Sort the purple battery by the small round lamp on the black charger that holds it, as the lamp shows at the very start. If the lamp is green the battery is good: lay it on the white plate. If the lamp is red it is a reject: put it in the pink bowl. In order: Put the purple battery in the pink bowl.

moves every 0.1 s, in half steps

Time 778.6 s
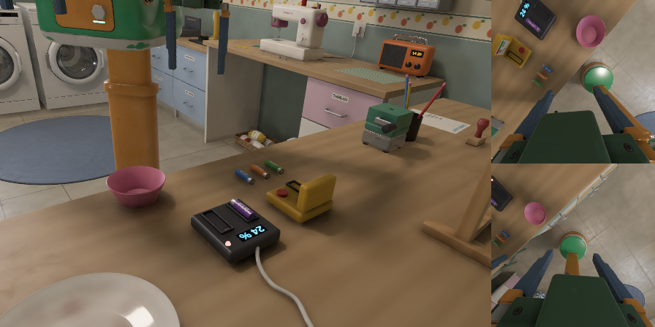C527 R416514398500600499400500510080e374465426 L481534409500600499400500508080e511480450

R499500502 L499500502
L507500502495494497500
L521500501488486493496
L533500500483480490500
L540500496481478488500e513542517
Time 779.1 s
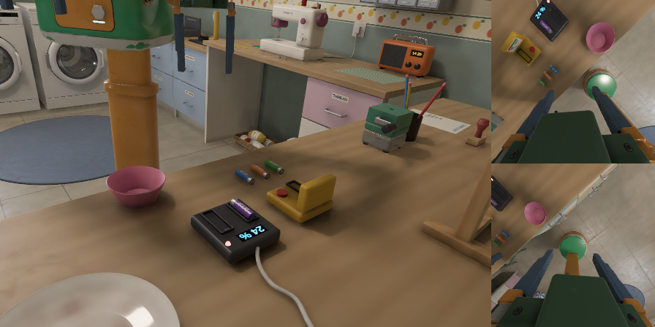C527 R416514398500600499400500510080e374465426 L486534409505599491400505497076e513487452

R497500503 L544504493480476486496
L549506490483474488500
L554510484483472490494
L557516473482470492500
L556524459483468496492
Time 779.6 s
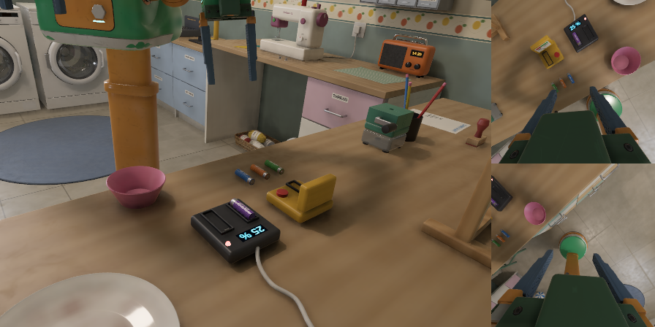C527 R416514398500600499400500510080e373465426 L500537403517596477405510471058e513485461

L549534442487468499500
L539542426490468502492
L524550416495470505500
L509556413498474509493
L497560416502476510500e461606405
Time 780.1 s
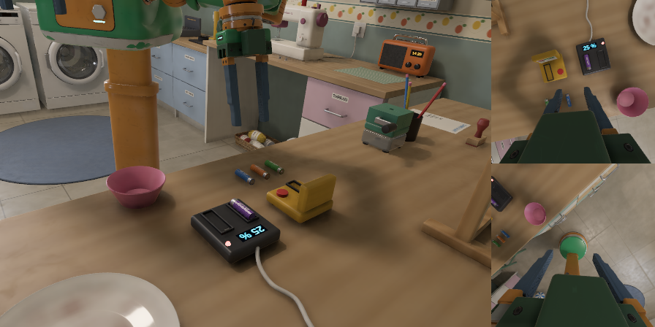C527 R416514398500600499400500510080e373465426 L508550383515597479416502447043e513504445

L490562420506480509497e448568410
L485564425506486507500e442546416
L483568434505490505500
L487566448503496503500
L493556465
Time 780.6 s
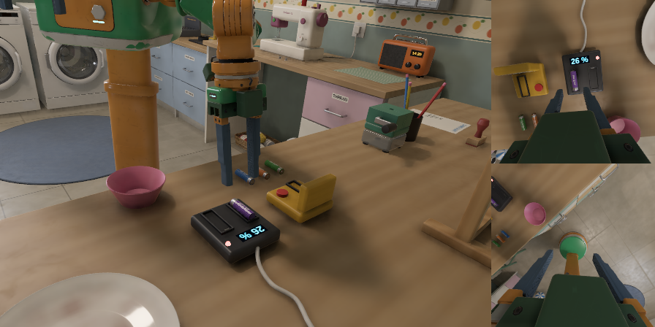C527 R416514398500600499400500510080e373465426 L505568365509599488421500438040e498516424

L497540480500500498500
L498524492
L498512500
L499504502498500500500
hold
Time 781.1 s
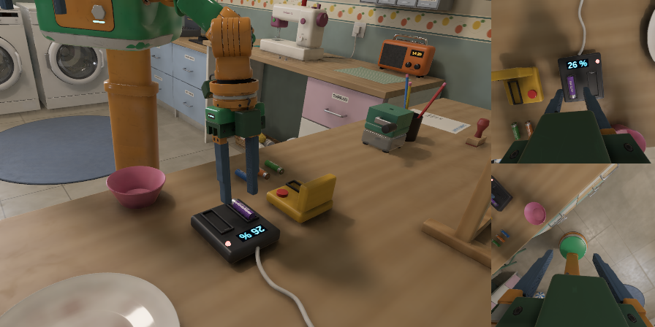C527 R416514398500600499400500510080e373465426 L505572363510599488421500438040e495518421

hold
L497500505500500500485
L498500507498500500500
L500502508498500500481
L500506506
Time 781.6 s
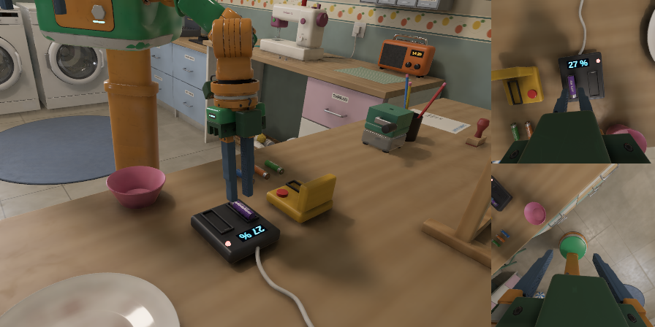C527 R416514398500600499400500510080e373465426 L506573364510599487421500438019e496518422

L497510505
L497510503
L499510502
L499510502
L497510503
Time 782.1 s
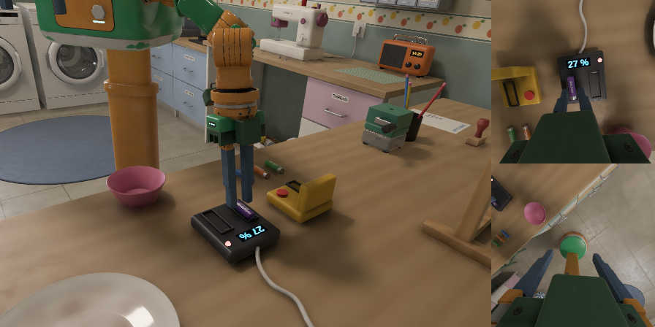C527 R416514398500600499400500510080e373465426 L506576364510599487421500438019e495519423

L497510505
L499510504
L499508502
L499506502
L499498502
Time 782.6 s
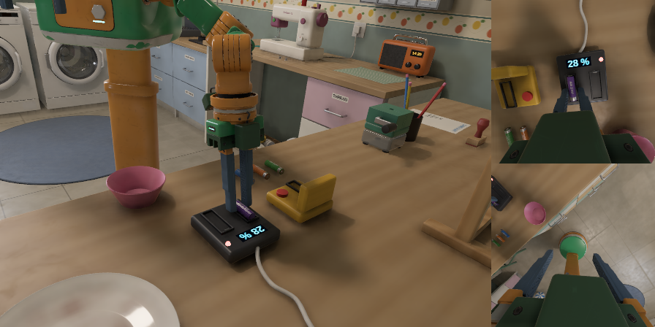C527 R416514398500600499400500510080e373465426 L506578364510599487421499438019e495520423

hold
hold
hold
hold
hold
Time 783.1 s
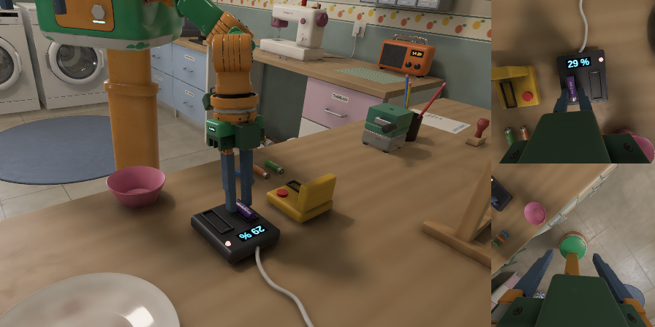C527 R416514398500600499400500510080e373465426 L506578364510599487421500438019e495520423

L499498502500500500481
hold
hold
hold
hold
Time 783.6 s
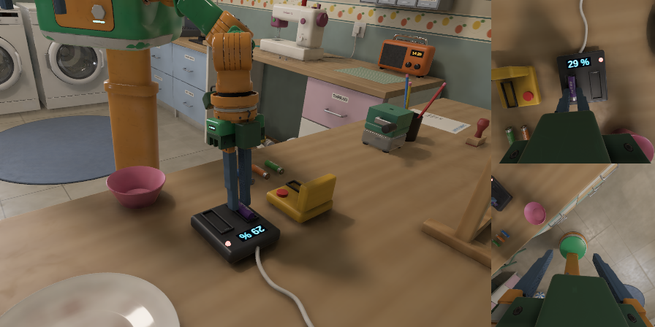C527 R416514398500600499400500510080e374465426 L506577364510599487421500438012e495520422

hold
L495492503
L491480504
L474464511
L453454518
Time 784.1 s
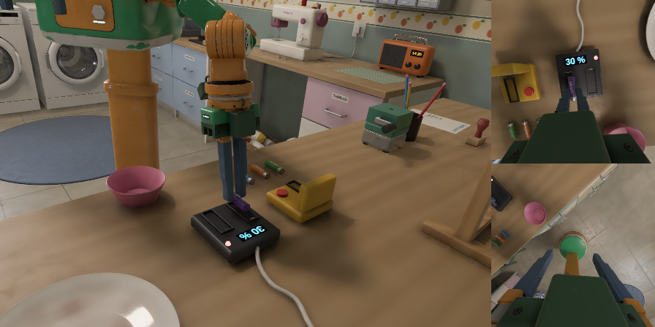C527 R416514398500600500400500510080e373465426 L502572365510599487421500438012e496519423

L428456524
L408464529
L399478532
L396488530e481510488
L394498531501502504500e482500484
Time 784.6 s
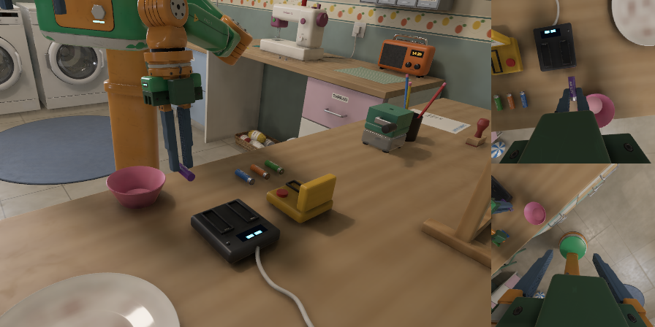C527 R416514398500600500400500510080e374465426 L479565371511598487421501438012e495522423

L397506532e483494482
L411516531e483494482
L426522525e481496482
L449522517
L469518510
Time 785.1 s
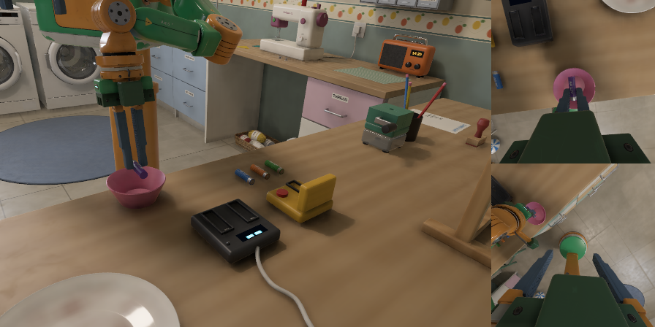C527 R416514398500600499400500510080e374465426 L460570377510599487421500439012e490521419

L485510506
L493502504500500502500
hold
hold
hold
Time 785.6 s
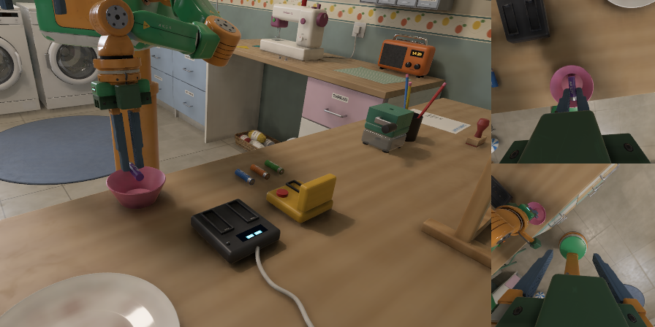C527 R416514398500600499400500510080e374465426 L459571377509599488421500439012e489522419

hold
hold
hold
hold
L499510504
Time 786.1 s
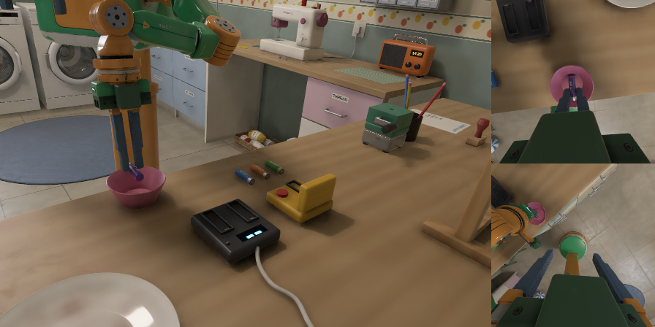C527 R416514398500600499400500510080e374465426 L459571377509599488421500439012e489522419

L501520506
L501530506
L501534504
L500532502500498498500
L499528504
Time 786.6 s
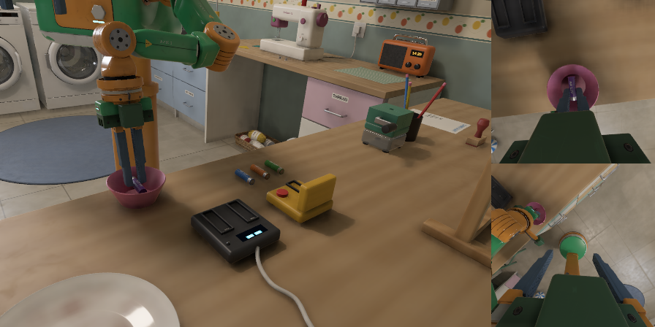C527 R416514398500600499400500510080e374465426 L460579378510599488421501438012e489525421

L499522502
L499518502
L499512502
L499508502
hold
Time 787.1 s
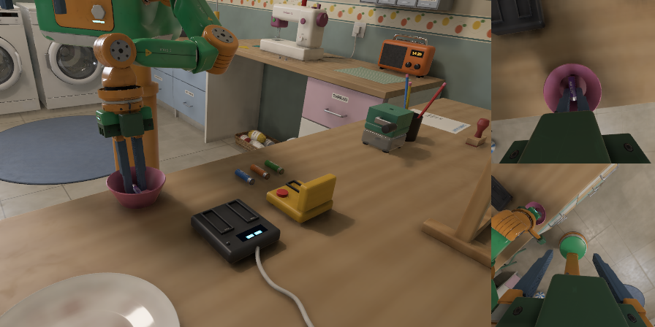C527 R416514398500600499400500510080e374465426 L460583378510599487422500438012e489526421

hold
hold
L498500500500500500500
hold
hold
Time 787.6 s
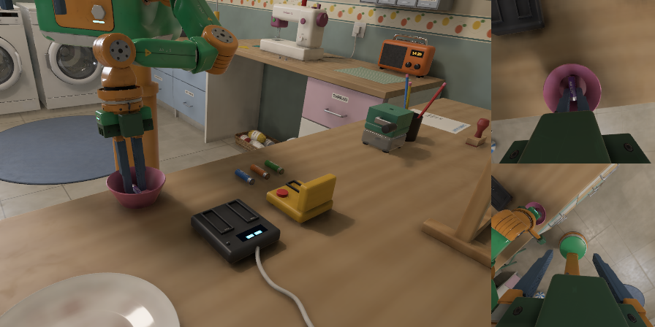C527 R416514398500600499400500510080e374465426 L459583378510599488422501438012e489526421

hold
L499498502
hold
hold
hold
